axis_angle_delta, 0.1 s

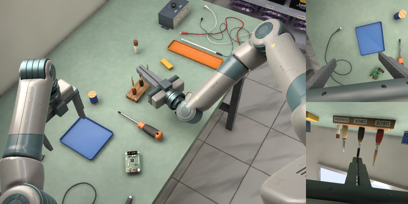R 739 -381 114, 98 -22 -1, 22 98 1, 3. L 734 -18 177, 0 0 -100, 0 -100 0, 128. Camera 133 236 1056, 41 -45 -80, -79 -61 -6

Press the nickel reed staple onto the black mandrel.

right position: 0.0 -0.1 -0.6; rotation: -0.14 0.21 0.97 1.7; gripper: 0.4
left position: 0.0 0.0 0.0; rotation: -0.43 -0.76 -0.49 0.1
